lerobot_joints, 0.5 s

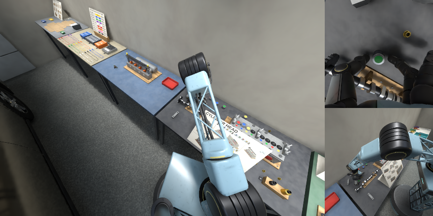R joints -35 65 -32 84 44 44 63, 793 196 28, 0 0 -100, 22 -98 0, 50, tips 0 -38 176, 30 125 157, 0 36 178, -30 125 157. Torso joints 637. Base. Camera 8 229 937, 54 20 -82, 35 -94 0
{"j1.pos": -35.0, "j2.pos": 64.7, "j3.pos": -31.6, "j4.pos": 84.2, "j5.pos": 43.6, "j6.pos": 44.0, "j7.pos": 63.0, "grip.pos": 33, "thumb_x.pos": 0.0, "thumb_y.pos": -37.7, "thumb_z.pos": 176.1, "index_x.pos": 30.3, "index_y.pos": 125.2, "index_z.pos": 156.6, "middle_x.pos": 0.0, "middle_y.pos": 35.6, "middle_z.pos": 178.0, "ring_x.pos": -30.3, "ring_y.pos": 124.7, "ring_z.pos": 156.8, "t1.pos": 636.9, "forward.pos": 0.0, "left.pos": 0.0, "turn_left.pos": 0.0}

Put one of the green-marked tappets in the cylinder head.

{"j1.pos": -34.9, "j2.pos": 64.9, "j3.pos": -31.5, "j4.pos": 84.2, "j5.pos": 43.7, "j6.pos": 43.6, "j7.pos": 62.9, "grip.pos": 23, "thumb_x.pos": 0.0, "thumb_y.pos": -28.5, "thumb_z.pos": 176.1, "index_x.pos": 30.3, "index_y.pos": 125.2, "index_z.pos": 156.8, "middle_x.pos": 0.0, "middle_y.pos": 27.4, "middle_z.pos": 178.0, "ring_x.pos": -30.3, "ring_y.pos": 125.0, "ring_z.pos": 156.5, "t1.pos": 637.0, "forward.pos": -0.1, "left.pos": 0.0, "turn_left.pos": 0.0}
